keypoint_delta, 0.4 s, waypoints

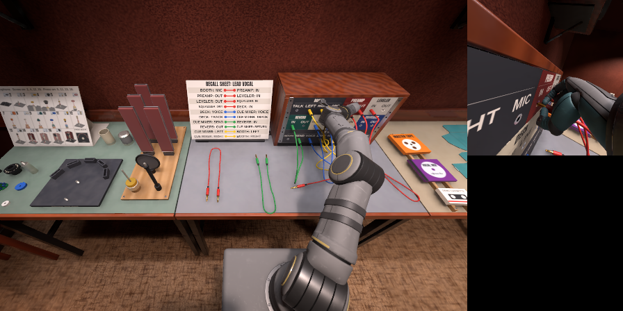R 506 486 683, 35 72 60, 86 -50 8, 0, tips 11 29 89, 16 45 91, 6 38 53. Base. Head 0 49. Camera 709, 0 75 66, 100 0 0

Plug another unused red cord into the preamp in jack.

R501498500503499499495504499t504509497i502492495m500500500 B500500500
